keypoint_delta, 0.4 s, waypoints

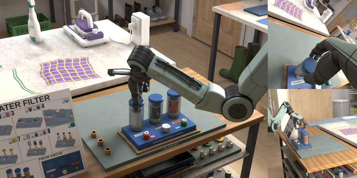R 13 745 1228, 1 100 0, 5 0 100, 60, tips 19 17 149, 31 95 150, 8 96 150, -13 49 71. Base. Camera 927, 0 49 87, 100 0 0

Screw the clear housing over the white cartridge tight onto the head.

R515477516498503504499497512t500498500i500501500m500501500r500499507 B500500500
